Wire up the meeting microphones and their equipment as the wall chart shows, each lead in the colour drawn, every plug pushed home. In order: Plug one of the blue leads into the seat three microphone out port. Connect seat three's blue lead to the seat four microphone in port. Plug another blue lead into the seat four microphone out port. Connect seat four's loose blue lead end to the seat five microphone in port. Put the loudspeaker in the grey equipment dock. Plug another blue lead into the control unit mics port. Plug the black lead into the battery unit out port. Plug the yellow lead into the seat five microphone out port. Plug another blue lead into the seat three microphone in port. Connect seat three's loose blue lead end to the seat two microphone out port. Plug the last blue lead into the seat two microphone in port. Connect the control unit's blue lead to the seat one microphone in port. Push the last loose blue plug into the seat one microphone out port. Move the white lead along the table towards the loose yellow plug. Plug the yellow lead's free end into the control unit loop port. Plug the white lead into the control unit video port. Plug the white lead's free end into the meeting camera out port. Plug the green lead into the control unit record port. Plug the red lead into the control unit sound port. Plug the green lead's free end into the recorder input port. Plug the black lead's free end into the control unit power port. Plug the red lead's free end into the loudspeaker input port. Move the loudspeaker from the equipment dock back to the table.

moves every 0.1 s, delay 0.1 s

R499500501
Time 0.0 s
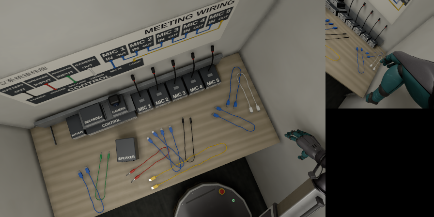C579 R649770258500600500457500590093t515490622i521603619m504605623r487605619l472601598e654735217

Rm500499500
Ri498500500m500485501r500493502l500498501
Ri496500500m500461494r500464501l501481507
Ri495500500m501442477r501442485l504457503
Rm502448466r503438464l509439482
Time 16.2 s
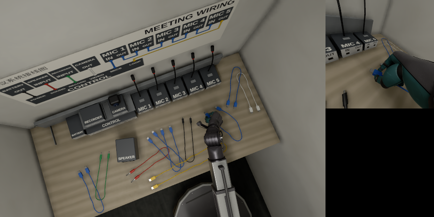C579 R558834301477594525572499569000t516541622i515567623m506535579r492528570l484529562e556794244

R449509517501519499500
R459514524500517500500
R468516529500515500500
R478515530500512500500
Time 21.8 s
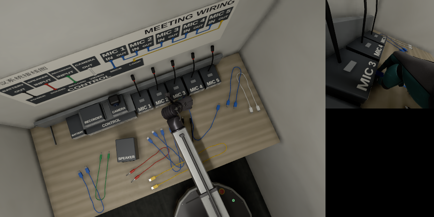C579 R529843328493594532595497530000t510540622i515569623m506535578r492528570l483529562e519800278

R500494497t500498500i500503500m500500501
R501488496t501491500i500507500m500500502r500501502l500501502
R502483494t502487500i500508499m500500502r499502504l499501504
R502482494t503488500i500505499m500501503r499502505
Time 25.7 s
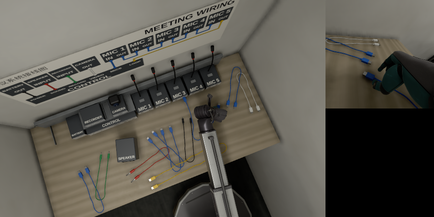C579 R581841311508594533595503468013t515525622i515570623m506536587r491532578l482532570e556798276

R502503505
R502503504500501500500
R502502504
R502503504
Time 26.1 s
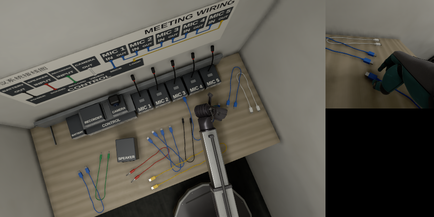C579 R581842313509594533595503468013t515525622i515570623m506536587r491532578l482532570e556799278

R502503504
R502504504
R502504503
R501505502
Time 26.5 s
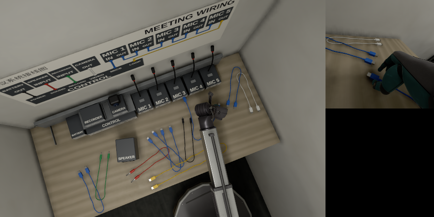C579 R582844315509594533595503468013t515525622i515570623m506536587r491532578l482532570e557800280

R500505501
R500506501
R500506501
R500505500
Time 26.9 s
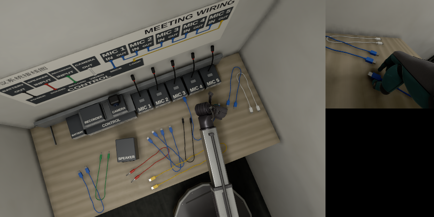C579 R583846315509594533595503468013t515525622i515570623m506536587r491532578l482532570e557802280

R500504500
R500503500
R500502501
hold
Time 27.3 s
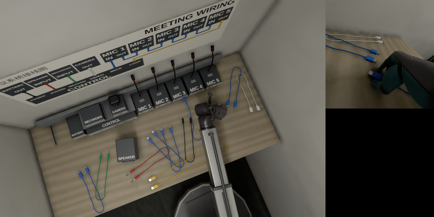C579 R583847315509594533595503468013t515525622i515570623m506536587r491532578l482532570e557803280

hold
R500499500t501508498i501494499m500500499r500499498l501500500
R500498500t502520494i502482496m500498496r500499496l501499497
R500498500t503530488i504472491l502499496
Rt502522491i503478493m500498496r500499496
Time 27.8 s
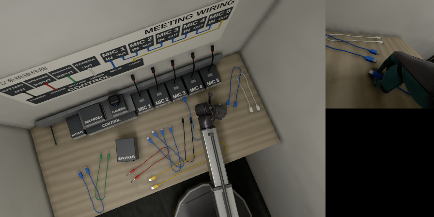C579 R582847315509594533595503468000t516535619i516562621m506535585r491531577l482531568e557803280

R500499501t501512496i502487497m500498496r500499496l502500496
Rt500503500i500496500m500498496r500499496l501499496
Rt500495502i500505501m501499496r500499496
Rm501499496r500499496l501499496
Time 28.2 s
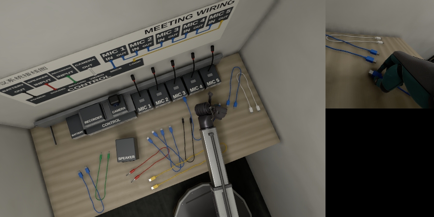C579 R582846315509594533595503468000t516534620i516563622m506533579r492530572l483530563e557802280

Rt500499500i501500500r500499496l500501498
Rt501510497i501490498m500500497r500499496
Rt501517494i502483496m500500497r500500496l500501499
Rt499498501i499506501m499504510r499502509l499502510
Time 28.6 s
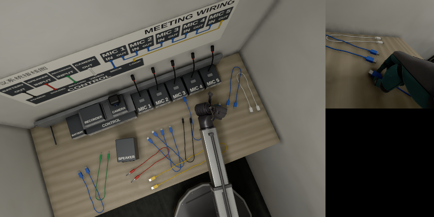C579 R582846315509594533595503468000t516535620i516563622m507533576r492529568l483531560e557802280

Rt501508498i501494499m499503509r500502507l500501509
Rt502518493i503482494m500501504r500501502l500500505
Rt503526487i504473490m500498496r500499496l501499496
Rm500498496l501499496
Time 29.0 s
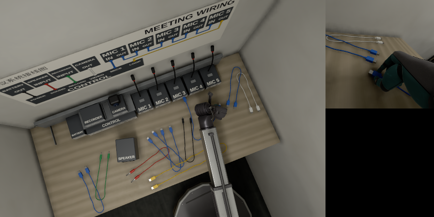C579 R582846315509594533595503468000t515536620i518562622m507534582r492530574l482531566e557802280

Rt504526487i503474490m500499496r500499496l502500496
R501501500i500473490m500499496r500499496l501500496
Rm500499496r500499496
Rt507525488i504473490m500499496r500499496l500500497
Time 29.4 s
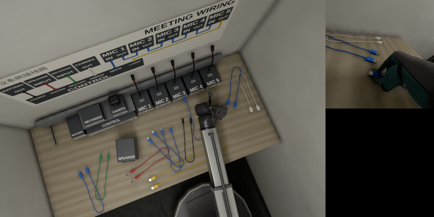C579 R583846315509594533595503468000t514538620i518563622m507533577r492529569l483531560e557802280

Rm500499496r500499496l500500497
hold
Rm500500496r500500497
Rl501500504
Rt507526487
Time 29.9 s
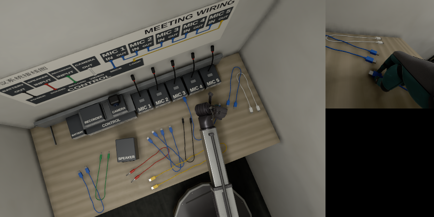C579 R583846315509594533595503468000t514537620i516562622m507532571r492528566l483531557e557802280

hold
Rl501499504
hold
hold
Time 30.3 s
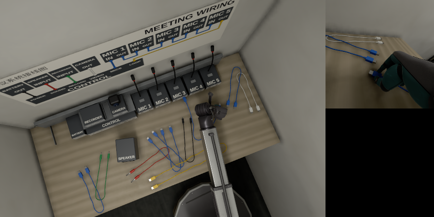C579 R583846315509594533595503468000t515537620i516562622m507532571r492528567l483530560e557802280

hold
hold
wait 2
R500490500500499500500
R497480500500496500500
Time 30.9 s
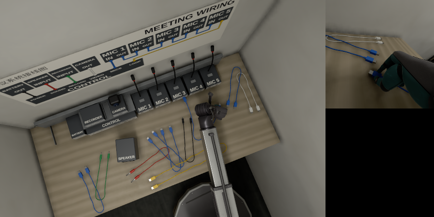C579 R583846315509594533595503468000t516537620i516562622m507532571r492528567l483529561e557801280

R488474498499490500500
R477475496499485501500
R468484497500482501500
R462492499500481501500
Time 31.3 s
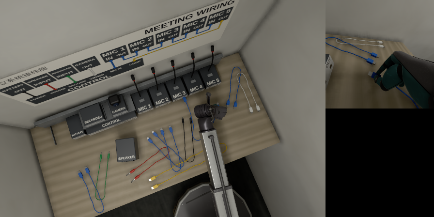C579 R578837314504594533598503480000t517538621i517556621m507532571r492528567l483529561e555794276

R459499501500481501500
R459503503499481501500
R463509507499481501500
R468514512500482501500
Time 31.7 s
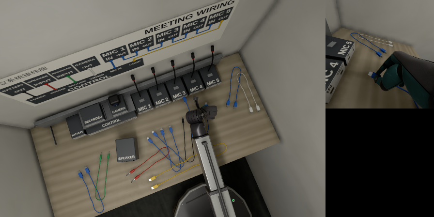C579 R559836314493595532599504511000t517538621i517556621m507532571r492528567l483529561e543793269

R477515518500484501500
R485511522500487500500
R491507520500492500500
R495505515500497501500
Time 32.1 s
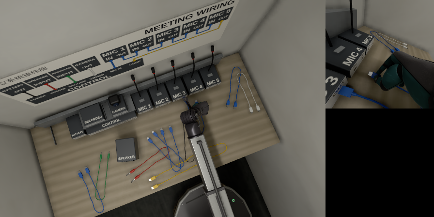C579 R550841320487595529595504530000t517538621i517556621m507532571r492528567l483529561e540797271

R498503508
R500501503
hold
hold
